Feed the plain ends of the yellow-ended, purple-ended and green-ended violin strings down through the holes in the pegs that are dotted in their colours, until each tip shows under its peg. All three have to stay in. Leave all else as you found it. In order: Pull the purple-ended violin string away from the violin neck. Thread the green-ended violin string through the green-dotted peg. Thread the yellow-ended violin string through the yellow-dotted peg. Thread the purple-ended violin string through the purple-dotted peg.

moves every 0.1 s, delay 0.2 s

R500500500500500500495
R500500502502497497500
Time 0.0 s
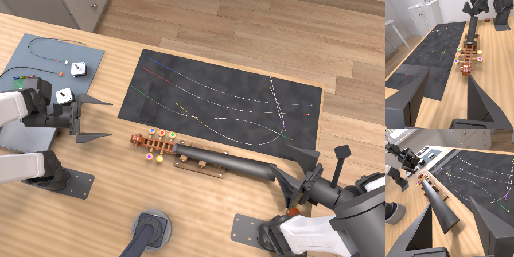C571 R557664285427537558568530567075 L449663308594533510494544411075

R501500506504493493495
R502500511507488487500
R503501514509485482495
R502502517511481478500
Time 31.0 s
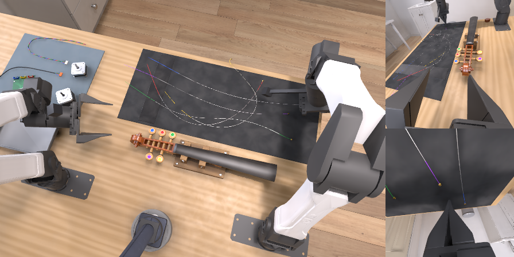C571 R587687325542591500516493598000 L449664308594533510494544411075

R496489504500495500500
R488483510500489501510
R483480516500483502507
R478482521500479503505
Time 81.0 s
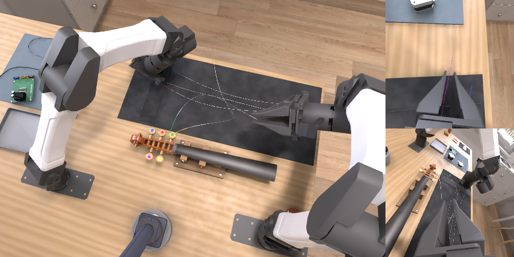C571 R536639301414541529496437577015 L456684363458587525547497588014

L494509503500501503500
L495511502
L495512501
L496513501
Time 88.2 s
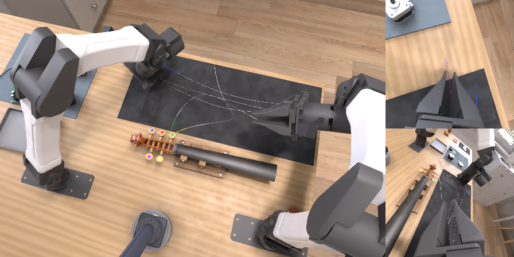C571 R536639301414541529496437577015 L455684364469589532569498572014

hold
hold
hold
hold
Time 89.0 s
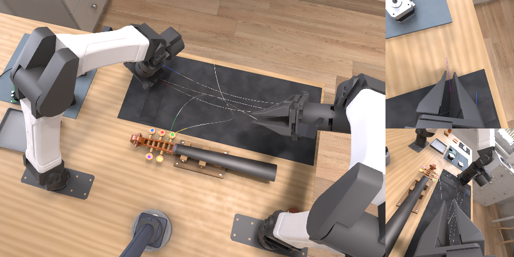C571 R536639301414541529496437577015 L454684364468590531567498575014

L499507500499481498500
L498508499498481499500
L497507499498481499500
L497506499498481499500
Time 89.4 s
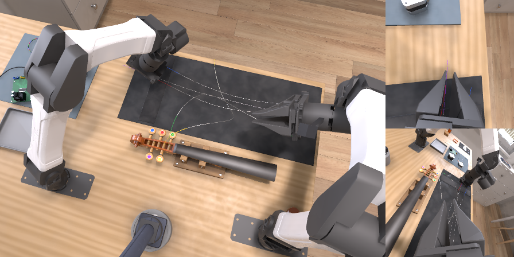C571 R536639301414541529496437577015 L454684364465590524548495587014

L498506499498482498500
L499506499499484499500
L499508498499489500500
L499510498
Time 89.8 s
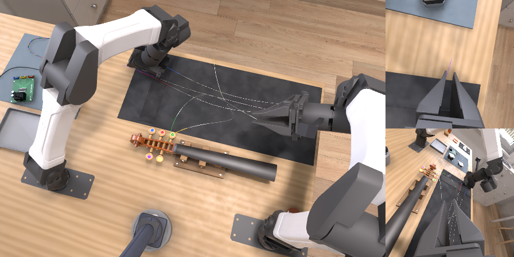C571 R536639301414541529496437577015 L453685364462591515527495596014

L498511499498498500500
L499511500
L499512500
L498514499
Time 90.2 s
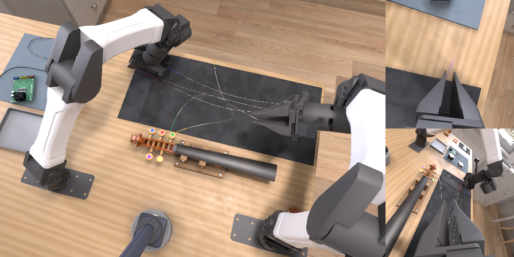C571 R536639301414541529496437577015 L453687364461591513521495598014

L498515498
L498516498
hold
hold
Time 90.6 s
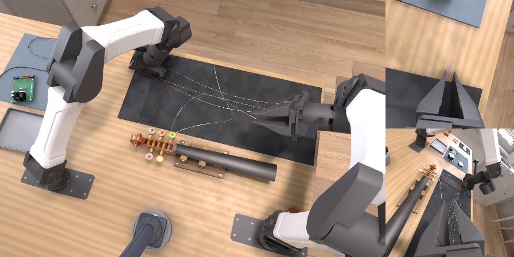C571 R536639301414541529496437577015 L454689364462591513521494598014

hold
L498511498498499500486
hold
hold
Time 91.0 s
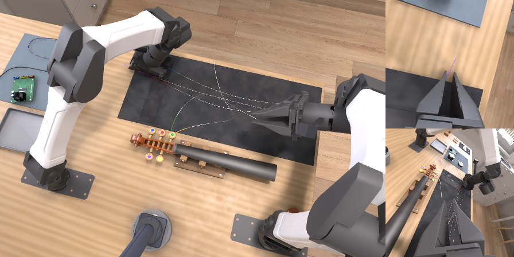C571 R536639301414541529496437577015 L454690364462591513521495598014

L498511499
hold
hold
hold
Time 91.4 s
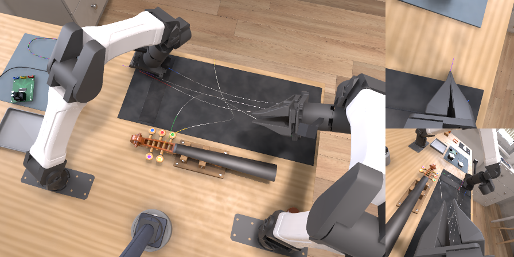C571 R536639301414541529496437577015 L454690364461591513521495598000

hold
hold
hold
L499509498
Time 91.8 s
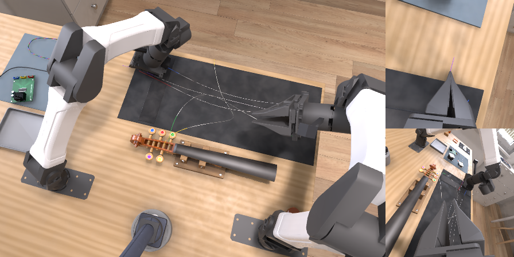C571 R536639301414541529496437577015 L453690364461591513521495598000

L500499496499497496500
L501488493500495493500
L502476491501494489500
L504468492502494488500
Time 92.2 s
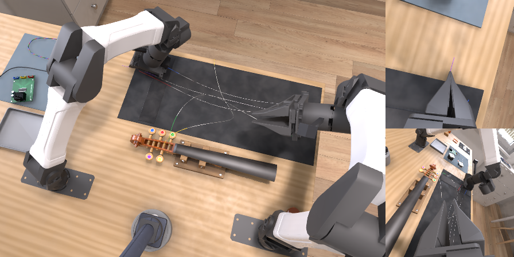C571 R536639301414541529496437577015 L453689364463592512519495598000

L502472495503495491500
hold
L499493498
hold
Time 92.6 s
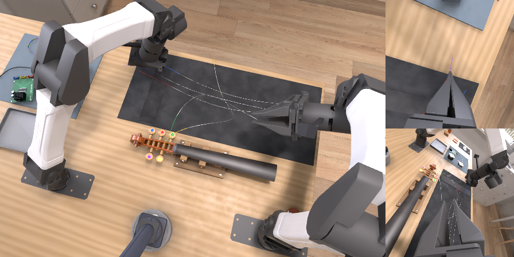C571 R536639301414541529496437577015 L455681362472595513513491599000

hold
hold
hold
hold
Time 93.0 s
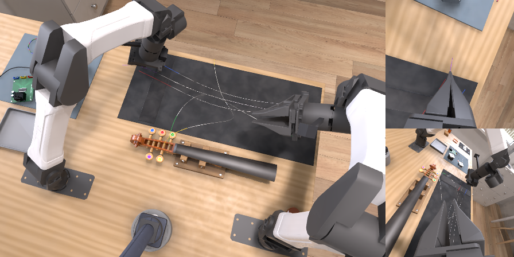C571 R536639301414541529496437577015 L455681362472595513513491599000

hold
L502488489501496493500
L505479480502493487500
L508470472504490480500
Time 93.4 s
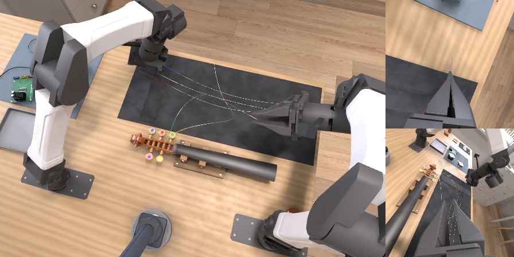C571 R536639301414541529496437577015 L455681361473595513513491599000

L512465468505488476500
L514461462505487473500
L515458459505486472500
L516457457505486471500
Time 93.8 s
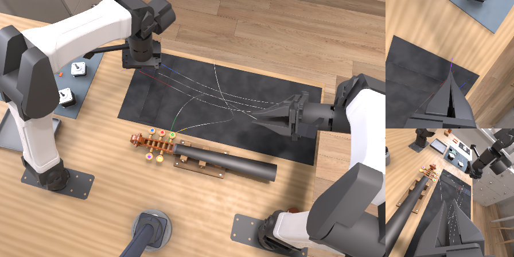C571 R536639301414541529496437577015 L458670351495599515496485599000

L516458457506486470500
L517470453506486471500
L518484450505486471500
L519499447504487473500
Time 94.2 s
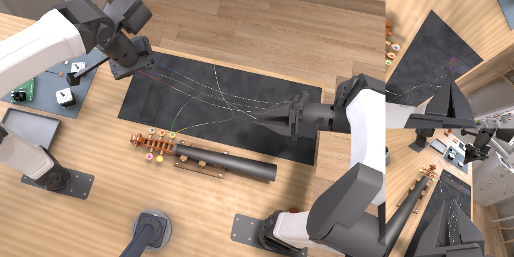C571 R536639301414541529496437577015 L464654335528592525471483594000

L519506446504488474500
L518509446505488475500
L516508450505489476500
L513511458504490479500
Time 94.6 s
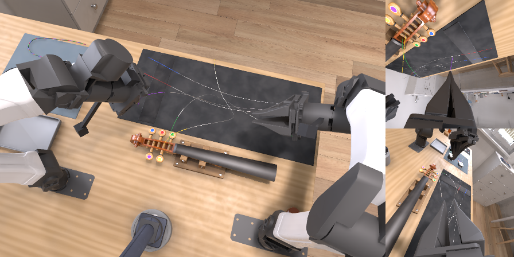C571 R536639301414541529496437577015 L471653314553576538450491586000

L511515466503492483500
L507520475502495489500
L505522483502497493500
L503519490501498495500
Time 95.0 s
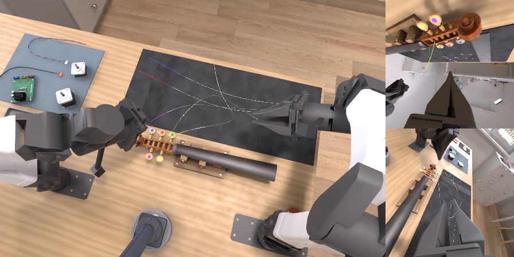C571 R536639301414541529496437577015 L476658299564559549439501579000

L502513494
L501507497
hold
hold
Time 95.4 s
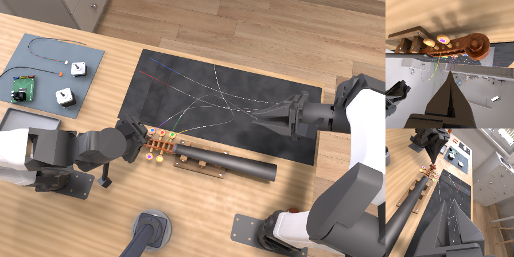C571 R536639301414541529496437577015 L477664295566556551438503578000

L500502500
hold
hold
hold
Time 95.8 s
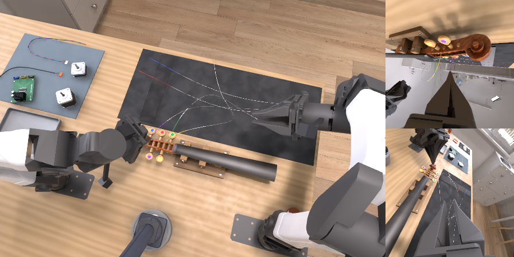C571 R536639301414541529496437577015 L477664295566555551438503578000

hold
hold
hold
hold
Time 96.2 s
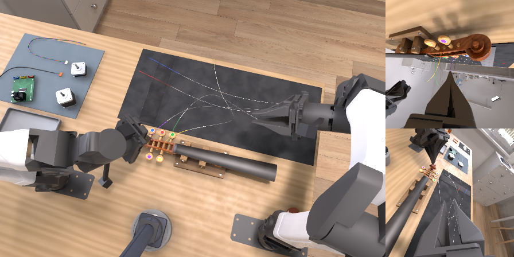C571 R536639301414541529496437577015 L477664295566555551438503578000

hold
hold
hold
hold
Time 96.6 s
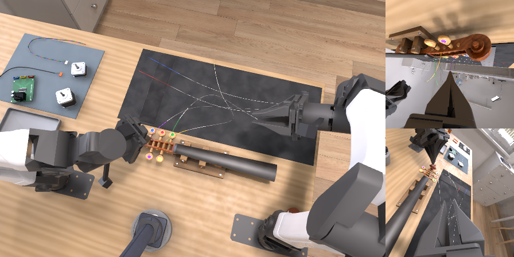C571 R536639301414541529496437577015 L477664295566555551438503578000

hold
hold
hold
hold
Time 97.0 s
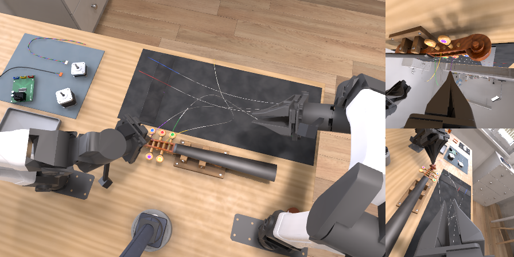C571 R536639301414541529496437577015 L477664295566555551438503578000

hold
hold
hold
hold
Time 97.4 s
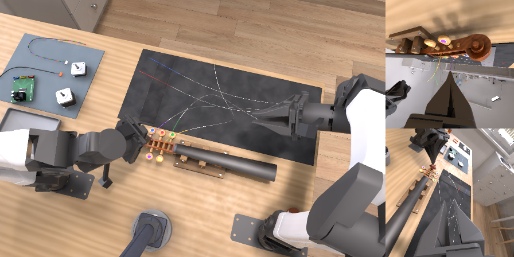C571 R536639301414541529496437577015 L477664295566555551438503578000

hold
hold
hold
hold
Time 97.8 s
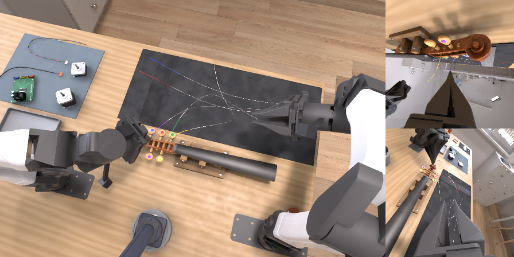C571 R536639301414541529496437577015 L477664295566555551438503578000

hold
hold
hold
hold
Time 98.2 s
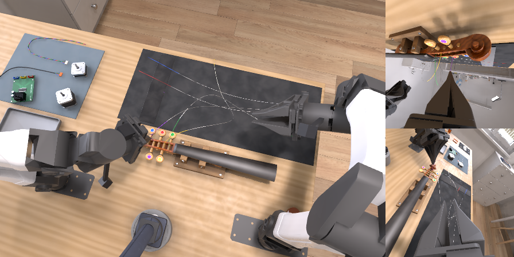C571 R536639301414541529496437577015 L477664295566555550438503578000

L500501499498499500500
L501501498497500500500
L501501497496500501500
L502501498496500501500
L501500499
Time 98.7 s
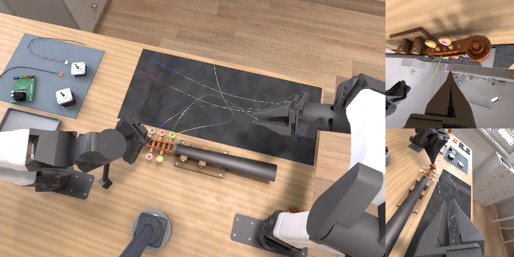C571 R536639301414541529496437577015 L477665294566556550438504578000

hold
hold
hold
hold
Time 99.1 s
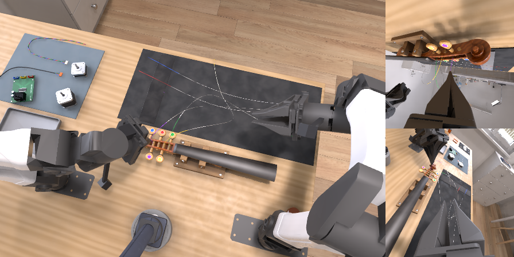C571 R536639301414541529496437577015 L477666294565558548438505578000

hold
hold
hold
hold
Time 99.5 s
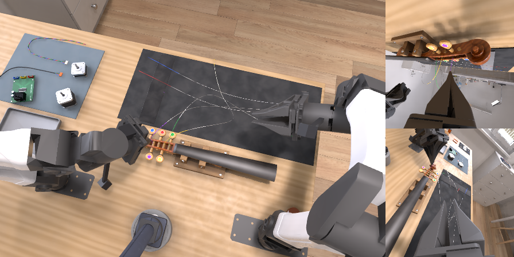C571 R536639301414541529496437577015 L477666294565558548438505578000

hold
hold
hold
hold
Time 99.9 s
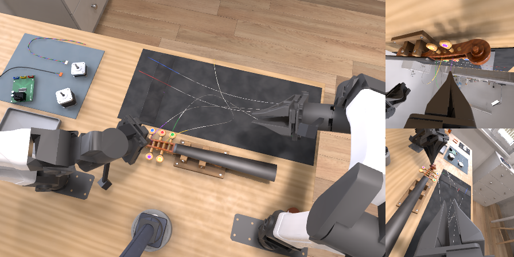C571 R536639301414541529496437577015 L477666294565558548438505578000

hold
hold
hold
hold
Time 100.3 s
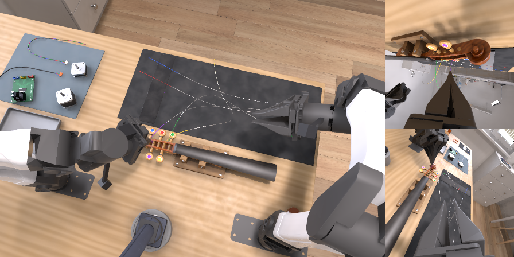C571 R536639301414541529496437577015 L477666294565558548438505578000

L501502500500501501500
L500505501502502502500
L500505501
hold
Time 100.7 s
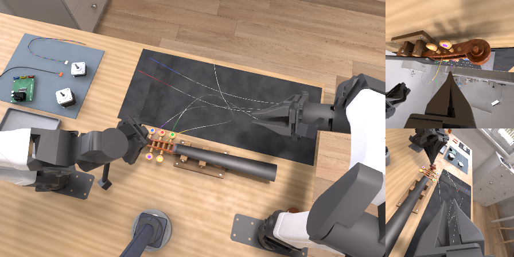C571 R536639301414541529496437577015 L477666294565558548438505578000

hold
L498506500
hold
hold
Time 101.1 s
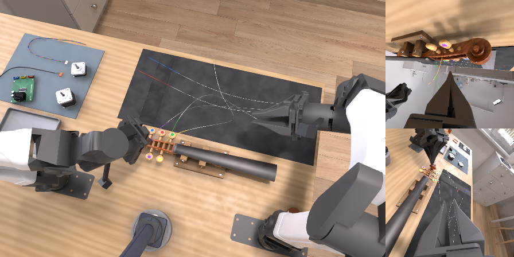C571 R536639301414541529496437577015 L478666294566558548439504579000

L499504500500501501500
hold
hold
hold
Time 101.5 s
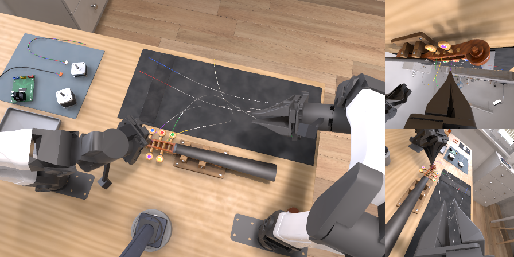C571 R536639301414541529496437577015 L477667294566558548439503579000

hold
hold
hold
hold
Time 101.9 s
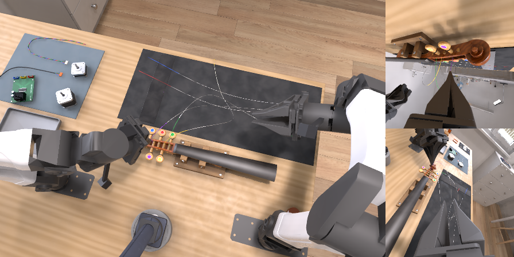C571 R536639301414541529496437577015 L477667294566558548439503579000

L500505500500501502500
L500507500500501503500
L500508500
L500507500500500502500
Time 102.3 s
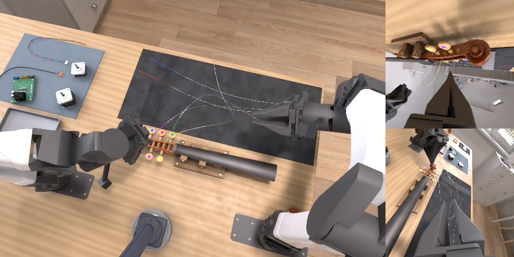C571 R536639301414541529496437577015 L477667294565558548439503579000

L500507500
L499508500
L499509501
L499510501500500501500
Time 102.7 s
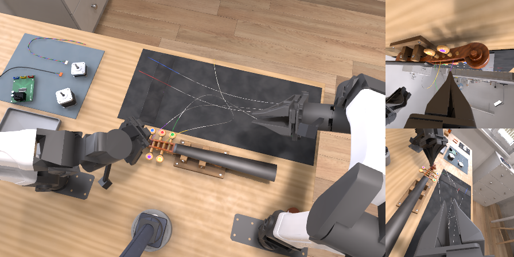C571 R536639301414541529496437577015 L477669294564560548439502579000

L500510500
L500509500
hold
L499505501
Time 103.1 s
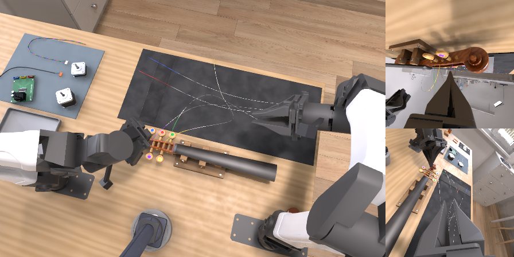C571 R536638301414541529496437577015 L477671294564560548439502579000

hold
hold
hold
hold
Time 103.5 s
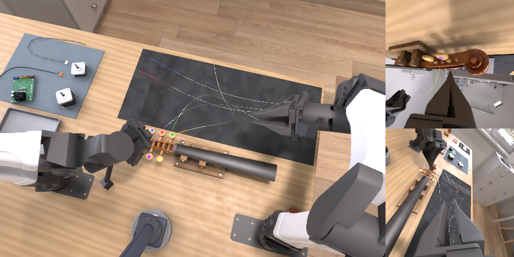C571 R536638301414541529496437577015 L477671294564560548439502579000

hold
hold
hold
hold
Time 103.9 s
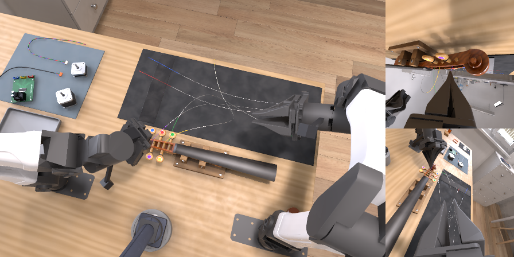C571 R536638301414541529496437577015 L477671294564560548439502579000

hold
hold
hold
hold
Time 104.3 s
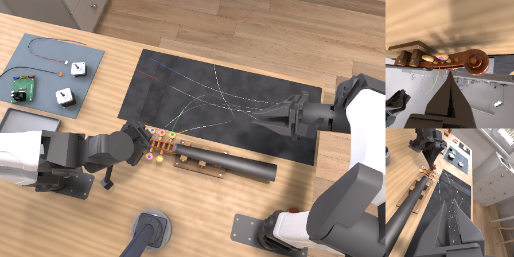C571 R536638301414541529496437577015 L477671294564560548439502579000

hold
hold
hold
hold
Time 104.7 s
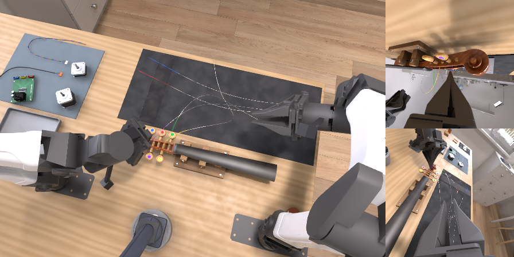C571 R536638301414541529496437577015 L477671294564560548439502579000

hold
hold
hold
hold
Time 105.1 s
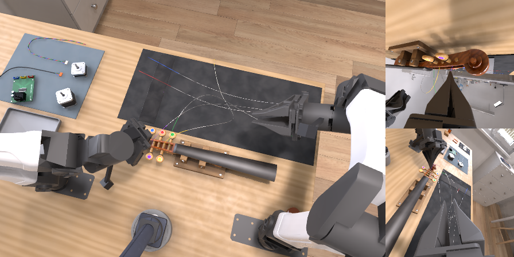C571 R536638301414541529496437577015 L477671294564560548439502579000

hold
hold
hold
hold
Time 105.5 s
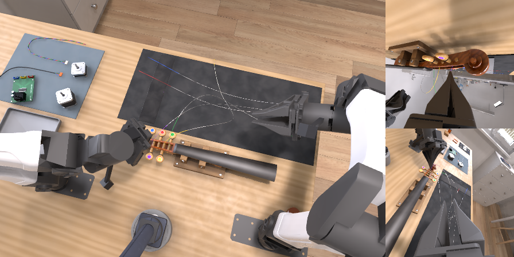C571 R536638301414541529496437577015 L477671294564560548439502579000

hold
hold
hold
hold
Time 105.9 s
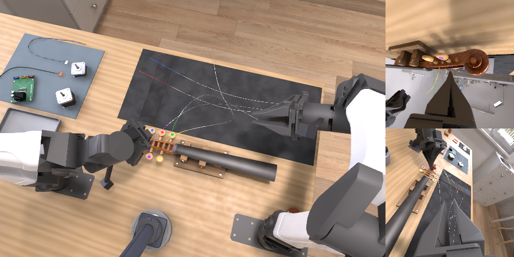C571 R536638301414541529496437577015 L477671294564560548439502579000

hold
hold
hold
L499494500
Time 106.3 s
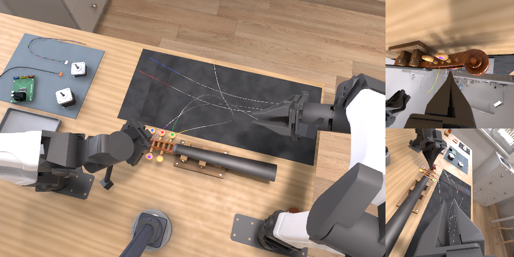C571 R536638301414541529496437577015 L477671294564560548439502579000

L498485499
L499475500
L502470501
hold
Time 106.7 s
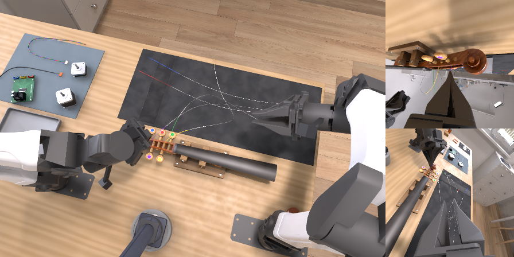C571 R536638301414541529496437577015 L476671294563561548439500579000

L502492500
L501502500
L501504500
L500506500
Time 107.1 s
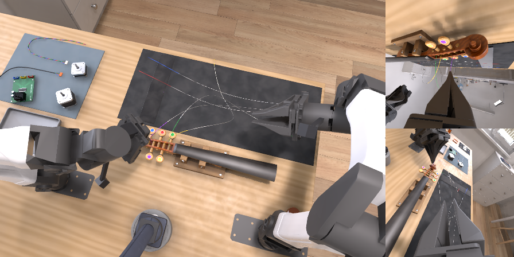C571 R536638301414541529496437577015 L477664294563561548439501579000

hold
hold
hold
hold
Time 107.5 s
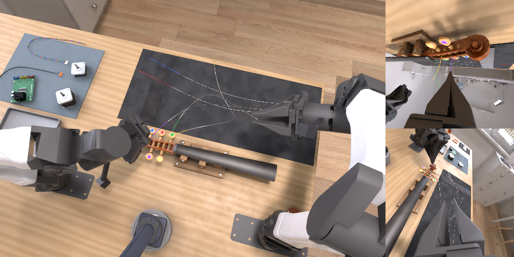C571 R536638301414541529496437577015 L477665294564560548439502579000

hold
hold
L500505500501501501500
L500507500
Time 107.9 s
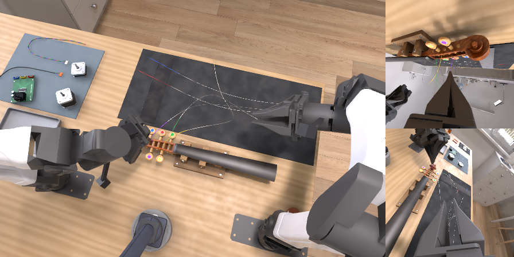C571 R536638301414541529496437577015 L477665294564560548439502579000

L501508501501501501500
L501508502501501501500
hold
L500505500501501501500
